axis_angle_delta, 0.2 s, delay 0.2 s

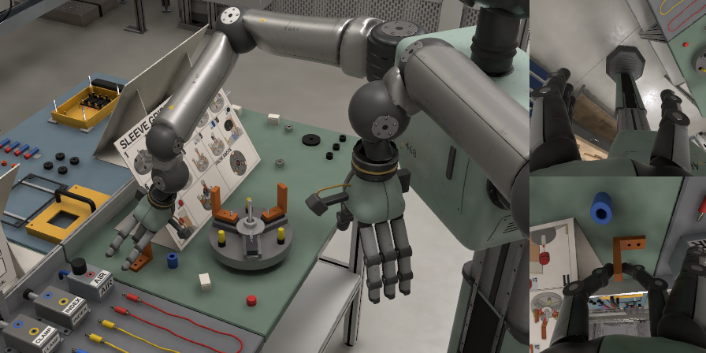R 546 -453 67, 24 -33 -91, 80 61 0, 6, tips 0 -12 144, 23 95 135, 0 11 146, -23 96 134. L 311 129 439, 0 0 -100, 0 -100 0, 126, tips 0 76 145, 23 -74 147, 0 -74 147, -23 -74 147. Base. Camera 694 789 1119, -27 -76 -59, -94 34 -1

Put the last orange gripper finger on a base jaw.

right position: 0.0 0.0 0.7; gripper: 0.0; thumb: 0.0 1.8 -0.9; index: 0.0 -0.7 0.5; middle: 0.0 -2.9 -1.7; ring: 0.0 -1.1 0.7
left position: 0.0 0.0 0.0
base: 0.0 0.0 0.0
